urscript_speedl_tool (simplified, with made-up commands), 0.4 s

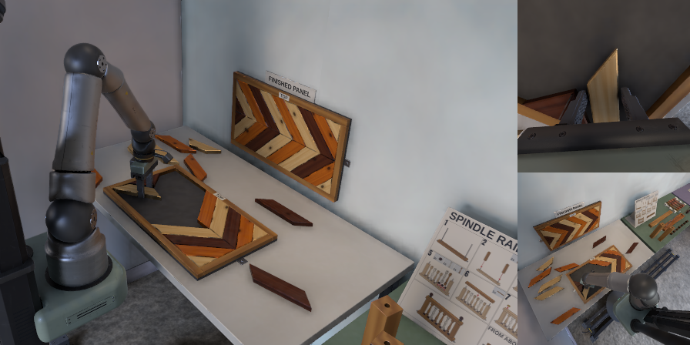R -330 869 1396, -2 100 2, -23 1 -97, 53. Base. Camera 888, 3 49 87, 100 -6 0

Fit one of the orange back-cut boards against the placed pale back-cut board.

speedl(in_tool([-0.010, -0.031, -0.013, 0.37, 0.05, -0.24]), a=5)
rq_move(132)
set_base([0.000, 0.000, 0.000])
